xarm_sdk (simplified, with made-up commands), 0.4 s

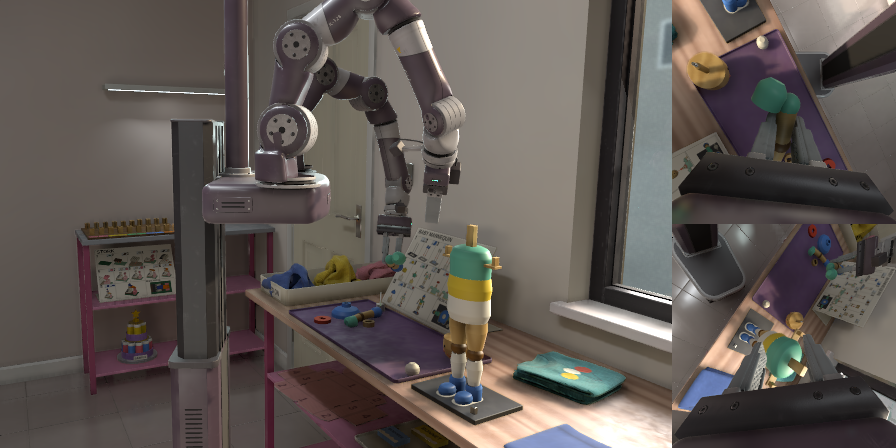R 369 -128 447, 5 52 -85, 23 82 52, 53. L 339 258 252, -13 -34 -93, -97 22 5, 24. Base. Camera 92 -1397 606, 5 99 -15, 100 -5 1
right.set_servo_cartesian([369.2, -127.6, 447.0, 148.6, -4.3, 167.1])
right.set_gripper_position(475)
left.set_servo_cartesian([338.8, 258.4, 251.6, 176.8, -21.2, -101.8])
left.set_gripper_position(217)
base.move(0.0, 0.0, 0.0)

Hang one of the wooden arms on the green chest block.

right.set_servo_cartesian([400.1, -3.2, 450.5, 131.2, 10.1, 182.1])
left.set_servo_cartesian([370.5, 185.8, 353.3, 174.0, -35.7, -80.0])
left.set_gripper_position(0)
